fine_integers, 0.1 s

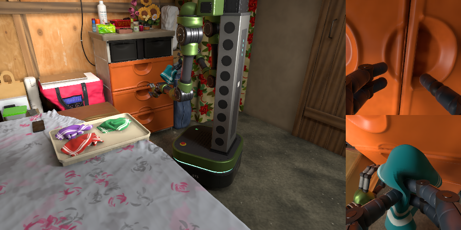R 443 -264 707, 71 19 -68, -4 -95 -31, 2, tips 0 -9 143, 12 8 148, -12 11 146. L 597 -114 550, 86 -50 -4, -3 2 -100, 44, tips 0 31 145, 12 -30 147, -12 -30 146. Base. Camera -500 1521 1192, 43 -80 -41, -88 -47 0
44252,-26404,70711,-26383,2253,-10927,160,0,-939,14295,1152,806,14771,-1151,1054,14594,59714,-11367,54956,-9306,16195,-15599,4372,0,3115,14505,1151,-2976,14699,-1152,-2958,14640,0,0,0

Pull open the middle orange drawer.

44249,-26389,70722,-26371,2286,-10927,0,0,1398,12933,1152,-1585,13505,-1151,-889,13644,61676,-12799,53301,-9162,15913,-15814,4354,0,3141,14509,1151,-2934,14654,-1151,-2954,14646,-1,5,-3
